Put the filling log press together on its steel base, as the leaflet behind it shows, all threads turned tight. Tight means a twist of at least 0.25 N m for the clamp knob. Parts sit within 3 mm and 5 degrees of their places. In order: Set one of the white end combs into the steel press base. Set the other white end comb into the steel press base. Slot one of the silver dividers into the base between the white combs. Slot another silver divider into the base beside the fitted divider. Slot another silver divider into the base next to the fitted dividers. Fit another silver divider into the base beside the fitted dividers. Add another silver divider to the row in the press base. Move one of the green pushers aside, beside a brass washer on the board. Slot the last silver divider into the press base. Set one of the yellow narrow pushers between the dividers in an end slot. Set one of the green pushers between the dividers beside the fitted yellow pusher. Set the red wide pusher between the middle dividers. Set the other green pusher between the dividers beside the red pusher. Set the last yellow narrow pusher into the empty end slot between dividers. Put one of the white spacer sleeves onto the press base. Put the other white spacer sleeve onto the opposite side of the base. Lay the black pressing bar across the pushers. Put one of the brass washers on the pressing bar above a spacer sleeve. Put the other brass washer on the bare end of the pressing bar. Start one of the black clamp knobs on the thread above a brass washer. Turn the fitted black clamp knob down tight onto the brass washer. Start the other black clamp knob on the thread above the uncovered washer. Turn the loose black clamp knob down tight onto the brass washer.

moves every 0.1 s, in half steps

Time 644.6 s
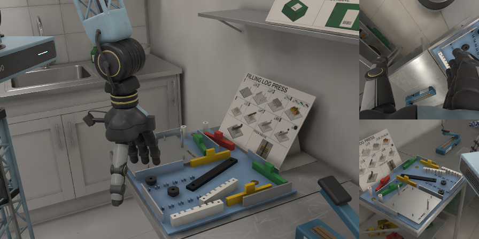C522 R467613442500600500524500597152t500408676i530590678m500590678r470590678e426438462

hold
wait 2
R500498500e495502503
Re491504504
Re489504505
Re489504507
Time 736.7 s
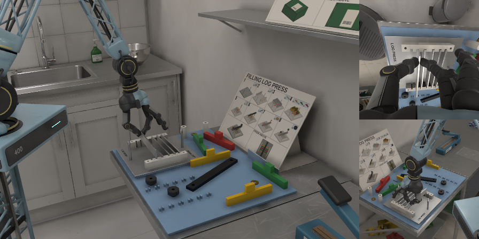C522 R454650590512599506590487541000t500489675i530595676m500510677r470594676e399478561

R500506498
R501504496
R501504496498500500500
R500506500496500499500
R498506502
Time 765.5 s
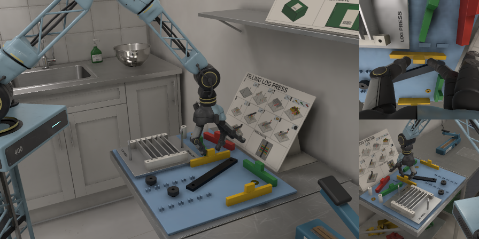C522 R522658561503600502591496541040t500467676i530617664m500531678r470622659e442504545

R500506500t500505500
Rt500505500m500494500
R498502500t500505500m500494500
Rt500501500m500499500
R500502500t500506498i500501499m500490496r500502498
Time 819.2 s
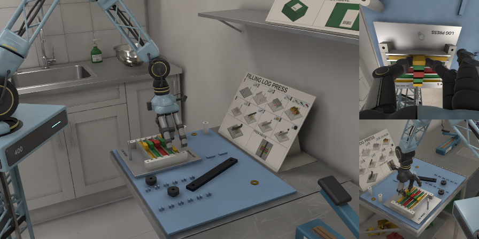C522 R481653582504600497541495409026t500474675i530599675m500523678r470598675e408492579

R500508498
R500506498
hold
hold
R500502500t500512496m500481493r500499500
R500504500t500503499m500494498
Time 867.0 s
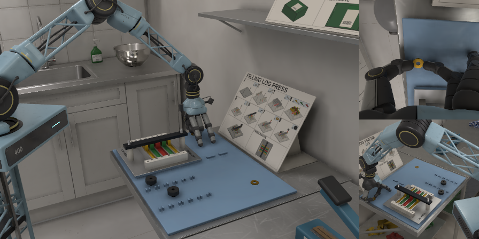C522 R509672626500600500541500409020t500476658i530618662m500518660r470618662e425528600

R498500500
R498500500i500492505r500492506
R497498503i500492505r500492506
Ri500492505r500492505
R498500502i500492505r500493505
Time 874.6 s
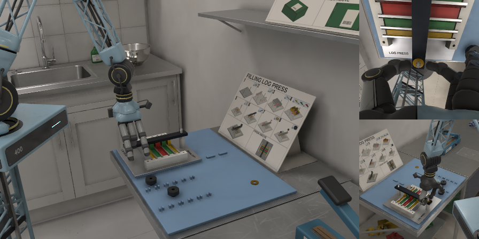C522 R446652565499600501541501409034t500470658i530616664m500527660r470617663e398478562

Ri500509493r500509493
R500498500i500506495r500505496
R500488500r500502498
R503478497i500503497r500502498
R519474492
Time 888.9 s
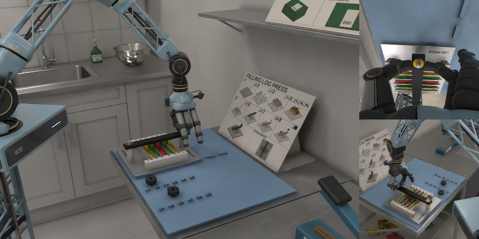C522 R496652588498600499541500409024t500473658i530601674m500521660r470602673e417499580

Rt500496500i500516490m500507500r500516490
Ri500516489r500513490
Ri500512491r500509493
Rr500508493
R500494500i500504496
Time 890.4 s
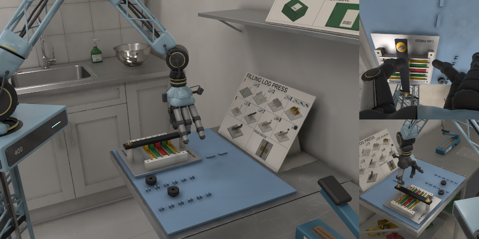C522 R494643573499600500541500409064t500456670i530625657m500543672r470616664e414491571

R499510494e504508509
R500506500t500501499r500505496
R500502498r500506495
Rt500501499
Rt500499500r500505496
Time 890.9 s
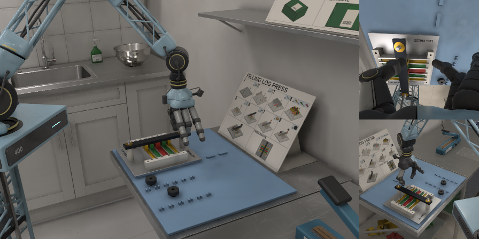C522 R494645573499600499541500409064t500456670i530625657m500543673r470618662e415492572

Rr500505496
Rr500505496
Rr500503497
hold
hold
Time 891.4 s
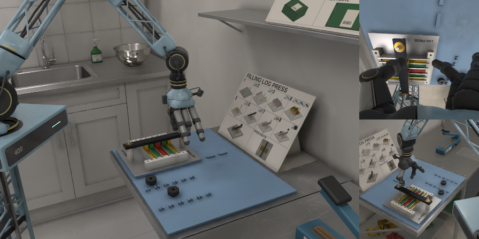C522 R494645573499600499541500409065t500455670i530625657m500543673r470624657e415492572

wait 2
Rm500501501
Rt500492505m500508504
Rt500476508m500523507
Rt500465507m500534506
Rt500465502m500532502
Rm500524498
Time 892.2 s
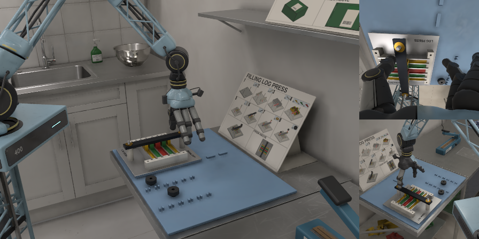C522 R494645573499600499541500409132t500422679i530625657m500577680r470624657e415492572

Rt500488498
Rt500492497
Rt500495498
R500498500500498500500t500499499m500499500
R499494496500496500500t500504500m500495500
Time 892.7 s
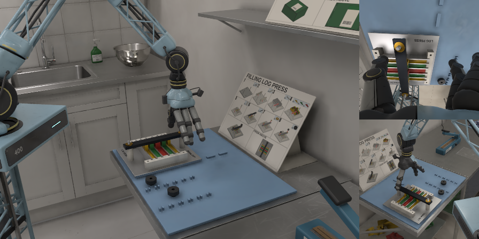C522 R494645573499600499541500409152t500408676i530625657m500590678r470624657e415492572

R499488488500492500500t500508500m500492500
R497486478500484500500t500510500m500490500
R497488468500478500500t500510499m500490499
R495492458500472500500t500509499m500490499
R495496452500466500500t500507500m500490500
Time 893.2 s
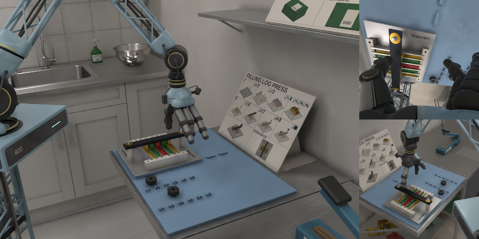C522 R494642567499600499556500417128t500422676i530625657m500573678r470624657e415489566

R494498454500464500500t500506500m500490500
R495498458500464500500t500507500m500489500
R495498460500464500500t500507500m500489500
R495498460498464498500t500508500m500489500
R496500462500466498500t500508500m500489500
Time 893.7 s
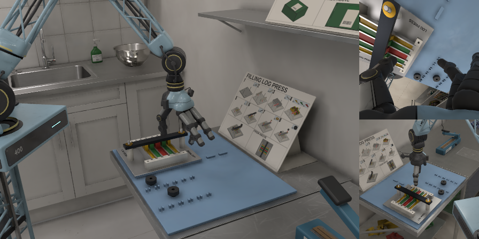C522 R492641555500600499581499441102t500432676i530625657m500557678r470624657e416485556

R497500466500466500500t500509500m500489500
R496500466500464500500t500509500m500489500
R497500466500464500500t500509500m500488500
R495500466500464500500t500509500m500488500
R496502466500464500500t500509500m500495500
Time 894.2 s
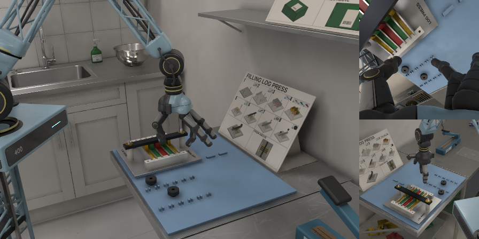C522 R491641546501600499596499471072t500444676i530625657m500540678r470624657e417483546

R497502468500464500500t500509500m500495500
R497500468500464500500t500510500
R497500468500464500500t500511500m500497500
R495502468500464500500t500512500
R495504470500464500500t500502499i500498502m500494499r500499501
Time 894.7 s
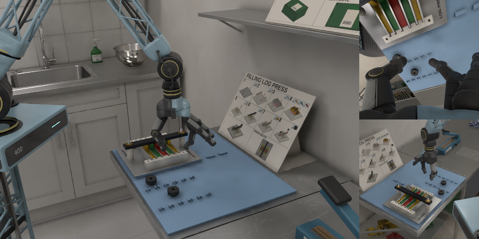C522 R491642539501600500600499501055t500457676i530625657m500535678r470624657e419481537

R495504468500464500500t500501500i500500501m500499500r500501500
R497504468500464500500t500503500
R497504468500466500500t500504500m500498500r500499501
R497504468500466500500t500506499i500496503m500493499r500495504
R497504468502464500500t500502500i500502498m500502500r500501499
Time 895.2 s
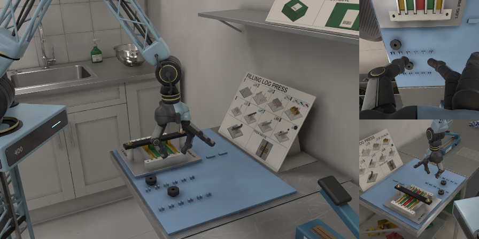C522 R490643530502600500594498534046t500462676i530623659m500532678r470624658e420481528

R497506468502464500500i500505496m500504500
R497508468500464500500i500505496r500505496e504500472
R495510468500464500500i500503497r500504496e504502472
R495510466500464500500r500502498e507502466
R496512464502464500500i500501499r500501499e508504463
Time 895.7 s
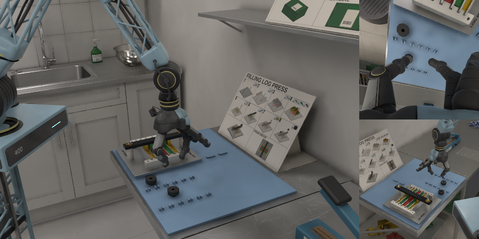C522 R489645521502600502574498567047t500463676i530622659m500534678r470625657e421481519

R497514466502464500500i500504497e510506463
R497518468500464500500e512508461
R496522466500464500500i500502498e514510460
R497528466500464500500
R497532470500466500500
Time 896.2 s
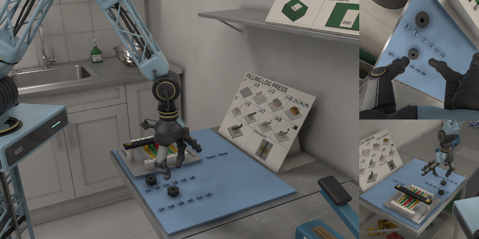C522 R488650513501600503551497586047t500463676i530625656m500534678r470625657e425484509

R497532476500470500500
R498530482502476500500
R498526490502484500500
R499522496500490500500
R500514500500494498500
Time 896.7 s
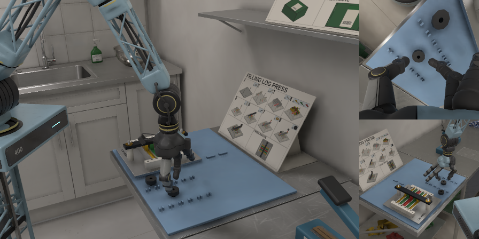C522 R488658508500600504530496595047t500463676i530625656m500534678r470625657e430488502

R500508500500496498500
R500504498500498500500
hold
hold
R498498500
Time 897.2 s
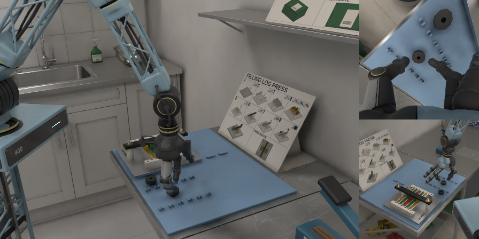C522 R488659508501600504527496596047t500463676i530625656m500534678r470625657e431489502

hold
hold
hold
R500510500
R500520500
R502522500
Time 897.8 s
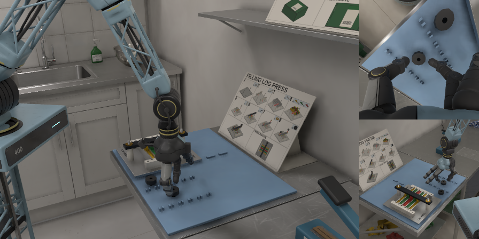C522 R488662508501600504527496596047t500463676i530625656m500534678r470625657e432490502

R502518500
R500516500
R498514500t500502500m500499500
R500510498t500505500m500496500
R500506498t500505500
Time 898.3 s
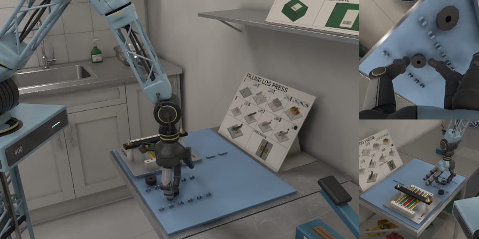C522 R488665508501600504527496596045t500465676i530625656m500533678r470625657e435493502

R500504500t500505500m500496500
Rt500505500m500496500
Rt500505500m500496500
Rt500505500m500496500
Rt500503499i500499501m500496499r500499501
Rt500507497i500494505m500488496r500495505
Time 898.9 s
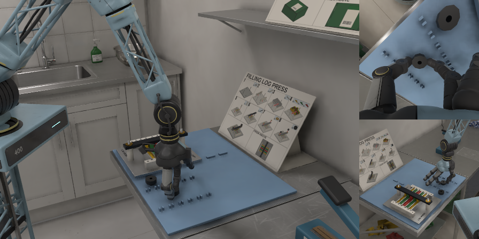C522 R488666508501600504527496596034t500471676i530625657m500529678r470625657e435493502

R500502500t500512496i500493506m500480494r500493506
Rt500513495i500493506m500480493r500492507
R500498500t500513496i500492506m500480494r500491507
R500488500i500492506r500493505
R498474500500496500500i500492506r500494504
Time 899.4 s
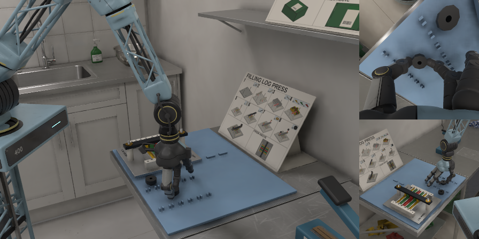C522 R488665508501600504527496596031t500472675i530614666m500527678r470612667e435493502

R497456503500486500500i500492505m500480493r500495503
R494440510500472500500i500492505r500495503
R485430524500456500500i500493504r500494503
R475428534500444500500i500493504r500494503
R469440544500440500500r500495503
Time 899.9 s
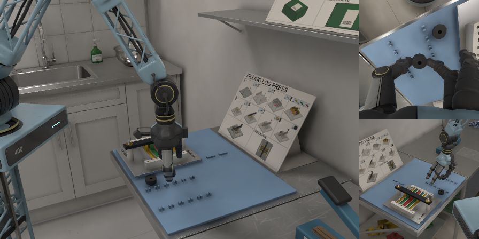C522 R484649512500600504496496600031t500472675i530602673m500527678r470603673e423483500

R467454546500440502500i500496502r500494503
R466466551500440502500e467478507
R464472549500440502500
R464478551500438500500i500498501r500497501
R466482549500438500500
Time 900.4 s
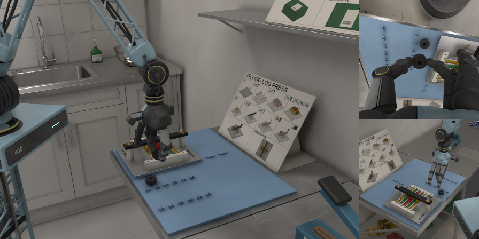C522 R475640525498600502443497582031t500472675i530598675m500527678r470597676e413476502

R466484551500440502500
R464486551500440502500
R464490549502440502500
R464492549502440502500
R462494551500440502500
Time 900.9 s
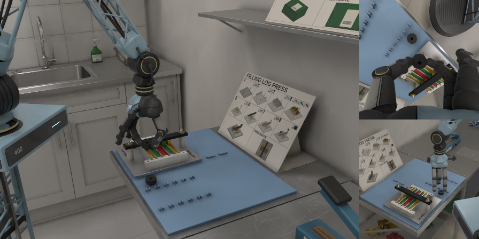C522 R467637537497600501410497543031t500472675i530597676m500527678r470595676e409474503

R463494555500440500500
R461496556500440500500
R457496557500440502500
R455498563502440502500
R453500566502442502500e502500520
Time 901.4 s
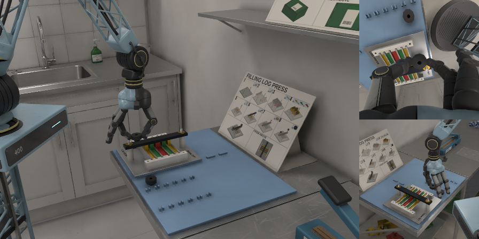C522 R456636552496600499401496488031t500472675i530597676m500527678r470595676e408474506

R455504563500450502500e506502525
R461508556500460500500e511504522
R473516537500474500500
R485522518500486502500
R495520507
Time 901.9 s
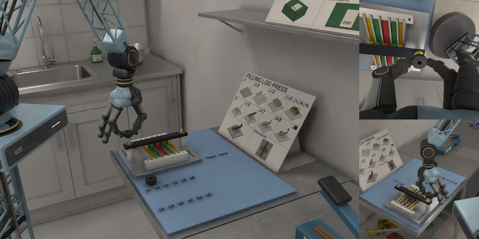C522 R446639566497600497413496451031t500472675i530597676m500527678r470595676e412475511

R500514500502500500500
hold
hold
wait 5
R500500500
R500502502500500502500
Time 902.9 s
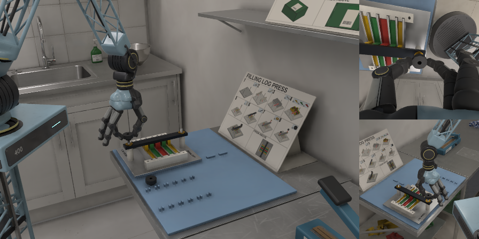C522 R446641566497600498413496451031t500472675i530597676m500527678r470595676e414476512

R500504502
R500506500
R498506500
R498506500
R500504498
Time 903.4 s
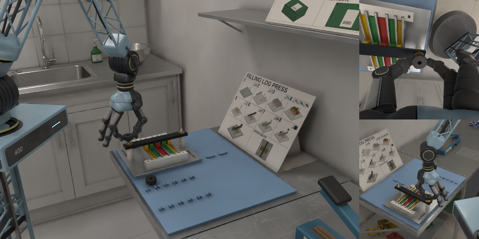C522 R446642567496600498413496451031t500472675i530597676m500527677r470595676e416477512

R500500500
R500500500
hold
R500500498
hold
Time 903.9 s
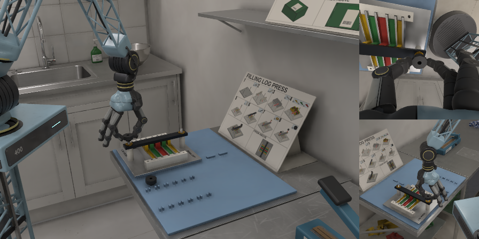C522 R446642567496600498413496451031t500472675i530597676m500527677r470595676e415477512

hold
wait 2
R502500500
R502500498
R500500498
R498500498
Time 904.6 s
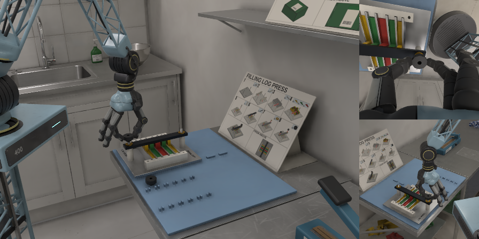C522 R446642566496600498413496451031t500472675i530597676m500527677r470595676e415477512

hold
R500500498
R502500498
R502500500
hold
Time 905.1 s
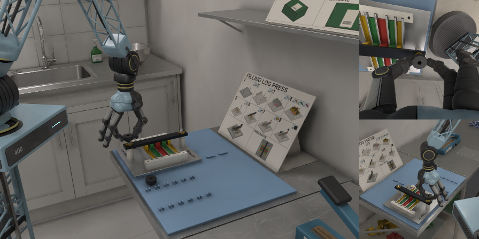C522 R446642566496600498413496451031t500472675i530597676m500527677r470595676e415477512

R500500502
R500500502
R498500502
hold
R498500500
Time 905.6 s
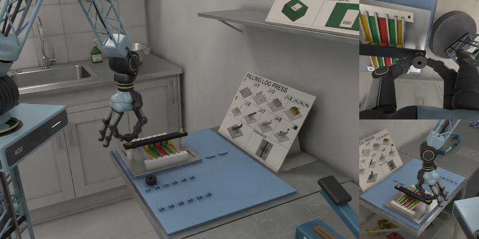C522 R446642566496600498413496451031t500472675i530597676m500527677r470595676e416477512

R498500498
R497502497
R499502496
hold
R502500498
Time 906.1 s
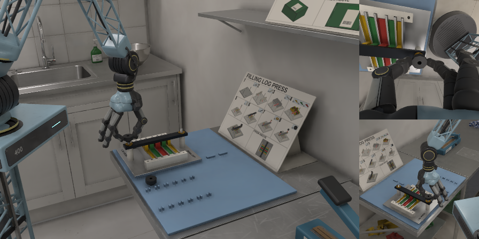C522 R446642566496600498413496451031t500472675i530597676m500527677r470595676e416477512

hold
R502500500
R502500502
hold
R498502502
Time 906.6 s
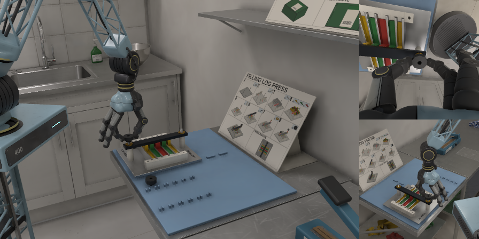C522 R446642566496600498413496451031t500472675i530597676m500527677r470595676e416477512

R498504500
R498506500
R500506500
R500506500
R500506500
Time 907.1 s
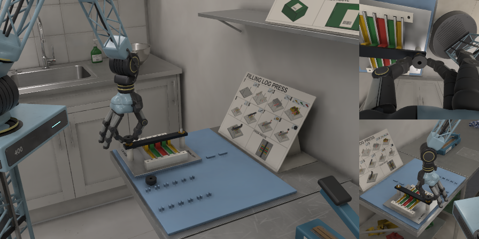C522 R446644566496600498413496451031t500473675i530597676m500527677r470595676e417478512

hold
R500500500
hold
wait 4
R500500500500522500500
R500502500500550500500
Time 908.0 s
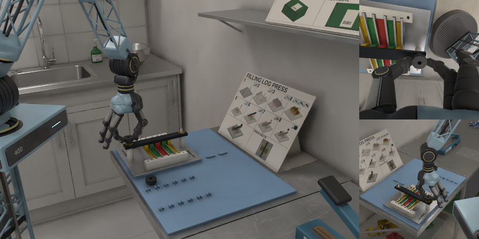C522 R446644566496600498412496453031t500472675i530597676m500527677r470595676e417478513

R500502500502580498500
R500500498502600498500
R500500498502610500500
R500502498500610500500
R500502498500610500500
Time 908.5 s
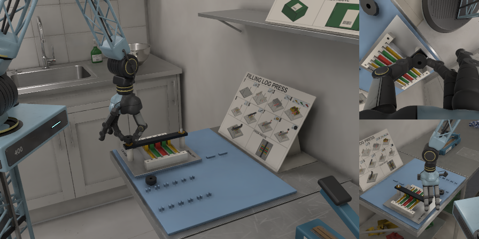C522 R446644566497600503410496543031t500472675i530597676m500527677r470595676e410474520

R500502498502608500500
R500502498502606500500
R498502498502606500500
R498500500500604500500
R498500498500604500500e471494552
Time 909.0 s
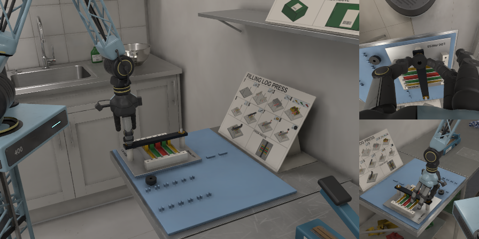C522 R446644566501600505477495597031t500473675i530597676m500527677r470595676e404472530

R498502498502604500500
R498500500502600498500
R498500500500596500500
R498500500500596500500
R498500500502596500500
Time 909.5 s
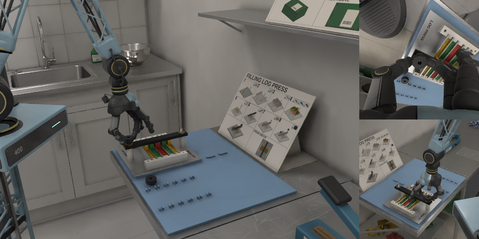C522 R445644566505600502571495570031t500473675i530597676m500527677r470595676e397471543

R498500500502594498500
R500500500500596498500
R498500502500598500500
R500500500502600500500
R500500500502602498500
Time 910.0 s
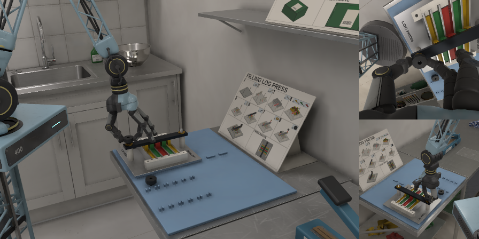C522 R445645566505600498599494487031t500473675i530597676m500527677r470595676e391472554

R500500500502604498500e474512557
R500500500502606500500
R500500502500606500500
R502500500500606498500
R502500500500608498500
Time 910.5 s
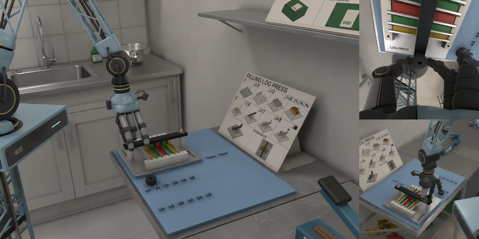C522 R445645566502600495552495415031t500473675i530597676m500527677r470595676e385476569

R502500500502610498500
R504500499502612500500
R504500499502610500500
R504500499502608500500
R504500499502608498500e483530551
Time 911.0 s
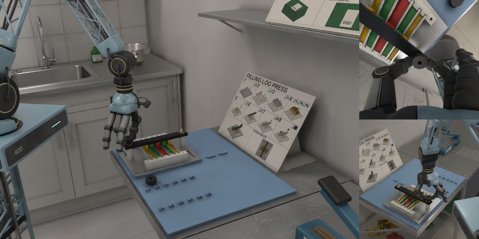C522 R445645566498600496454495411031t500473675i530597676m500527677r470595676e381482582

R503500497502608500500
R503498497502602500500i500499500m500479493r500499500
R503500497502592500500
R502500498502570500500t500507498m500487496e489522531
R502498500500534500500t500501500i500501500m500497500r500501500
